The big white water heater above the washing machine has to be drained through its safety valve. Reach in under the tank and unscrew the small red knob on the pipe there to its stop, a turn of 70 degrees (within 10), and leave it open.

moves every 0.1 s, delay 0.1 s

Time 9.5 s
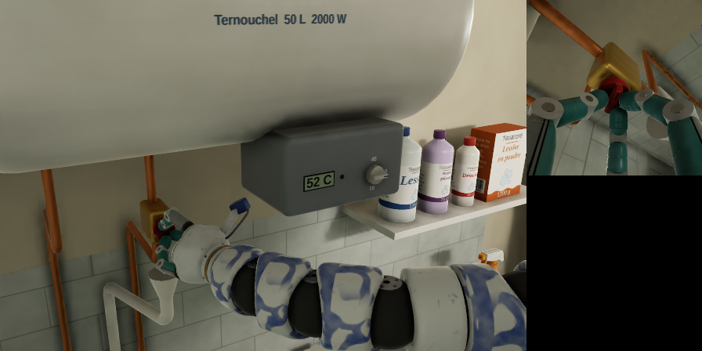C518 R457586429439507579520598507012t500484646i512508645m494509643e566577360

R519496477t500473501i525514502m471513503
R525495471t500483500m480509501
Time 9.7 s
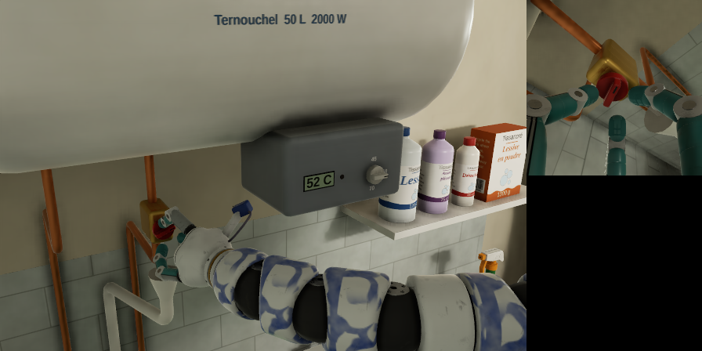C518 R458587428439507579521598507031t500474646i521512646m484513645e567581359

R531496461
R537494456
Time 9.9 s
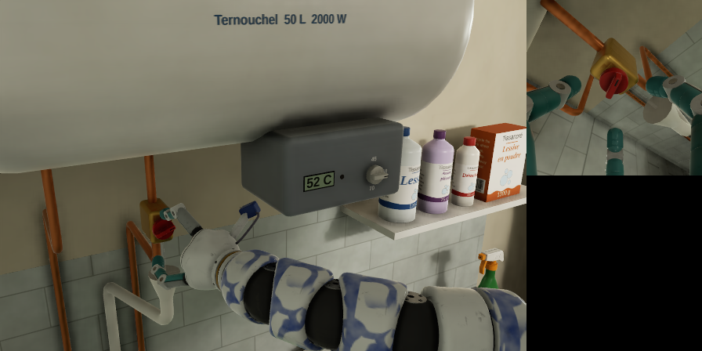C518 R462586422439508579521598507073t500454647i539522647m463522647e571586356

R541496450
R543494449
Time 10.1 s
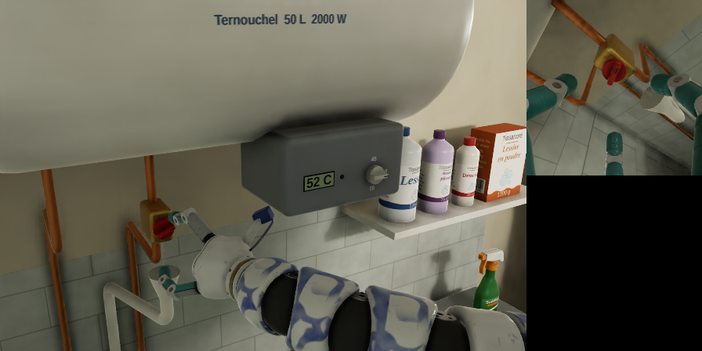C518 R467585416439508578521598506079t500452647i541524647m460524647e576592351

R541496451
R537495457
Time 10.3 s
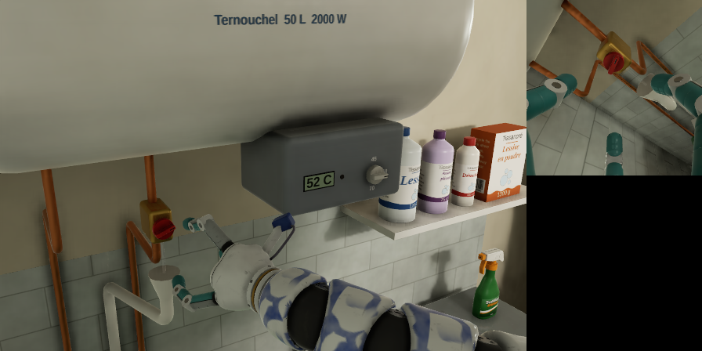C518 R474585407438508578521598506080t500452647i541524647m459524647e581597344

R530497464
R522496473
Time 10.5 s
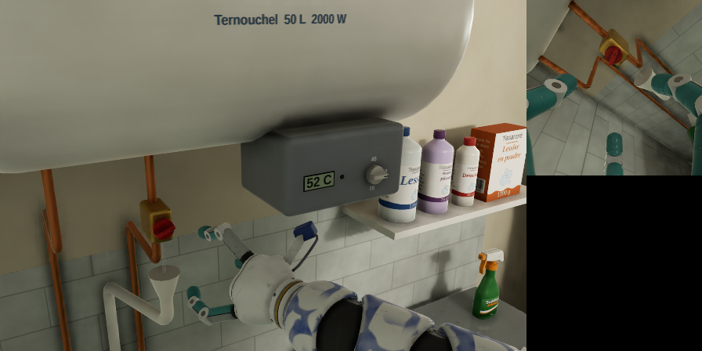C518 R480584399438508578521598507080t500452647i541524647m459524647e586601336

R514498481
Re503507494
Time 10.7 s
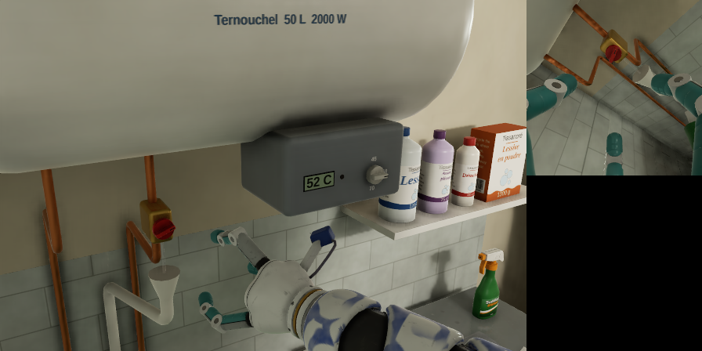C518 R484583395438508578520598507080t500452647i541524647m459524647e589602332

hold
R502498498
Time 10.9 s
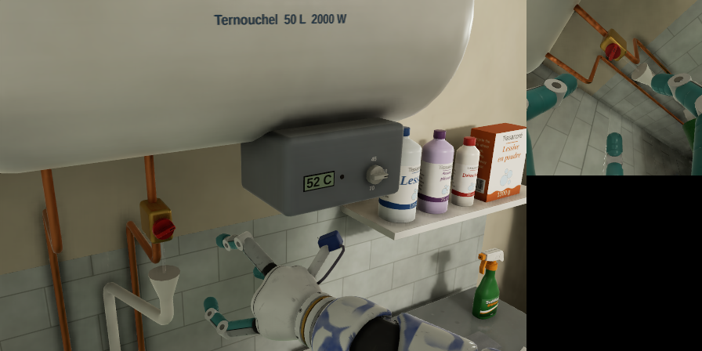C518 R485583393439507579521598507080t500452647i541524647m459524647e590603330

hold
hold
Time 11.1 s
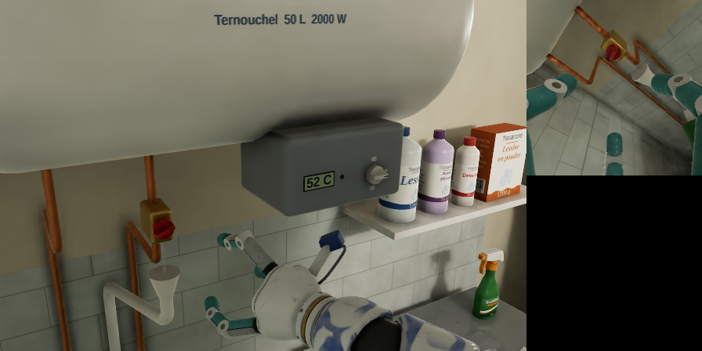C518 R486583393439507579520598507080t500452647i541524647m459524647e590604330

hold
hold
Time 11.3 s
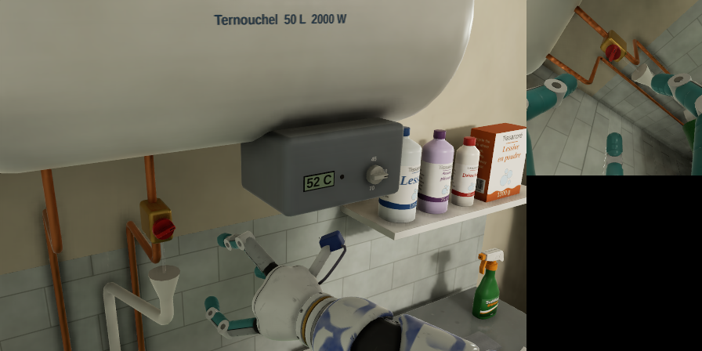C518 R486583393439507579520598507080t500452647i541524647m459524647e590604330

hold
hold
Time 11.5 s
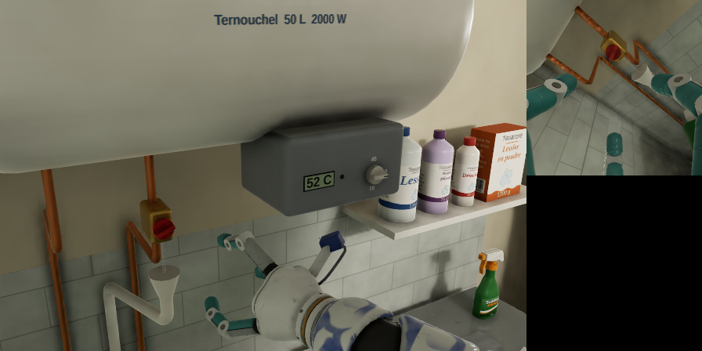C518 R486583392439507579520598507080t500452647i541524647m459524647e590604330

hold
hold
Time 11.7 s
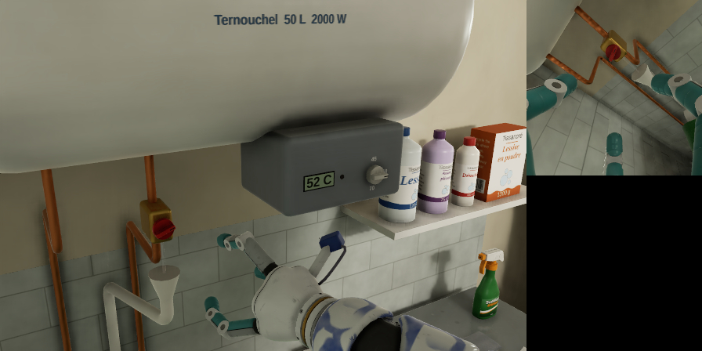C518 R486583392439507579520598507080t500452647i541524647m459524647e590604330

hold
hold
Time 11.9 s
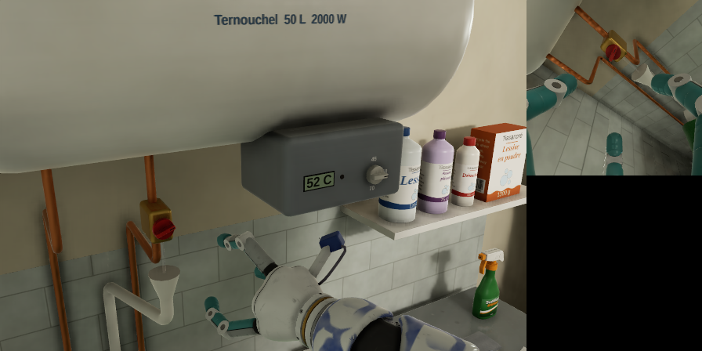C518 R486583392439507579520598507080t500452647i541524647m459524647e590604330

hold
hold
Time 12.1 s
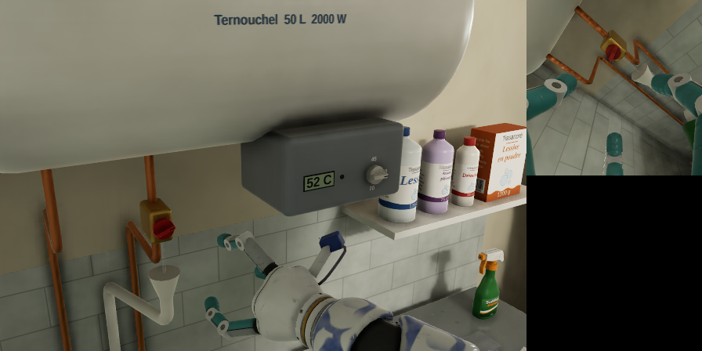C518 R486583392439507579520598507080t500452647i541524647m459524647e590604330

hold
hold
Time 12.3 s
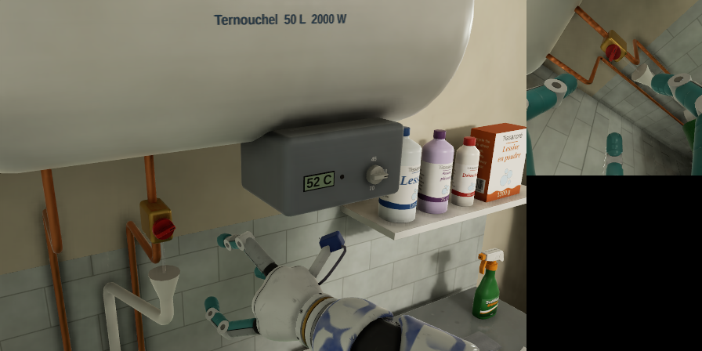C518 R486583392439507579520598507080t500452647i541524647m459524647e590604330

hold
